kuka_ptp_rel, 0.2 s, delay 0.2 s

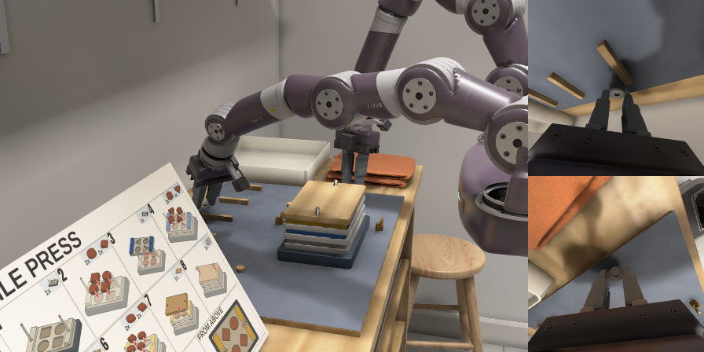R joints 20 21 35 102 18 22 -101, 397 -284 47, 5 11 -99, -90 43 0, 25. L joints -19 72 17 24 17 40 -32, 688 -75 47, 37 -33 -87, 66 75 0, 24. Torso joints 677. Base. Camera 151 1191 548, 29 -91 -31, -95 -30 -1

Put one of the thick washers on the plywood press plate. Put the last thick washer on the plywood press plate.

R: PTP_REL {A1 -6.93, A2 -4.77, A3 -2.95, A4 2.67, A5 -2.19, A6 4.09, A7 9.39}
R: GRIP(20.6)
L: PTP_REL {A1 1.39, A2 -14.73, A3 8.45, A4 8.77, A5 3.88, A6 0.00, A7 -8.21}
L: GRIP(21.2)
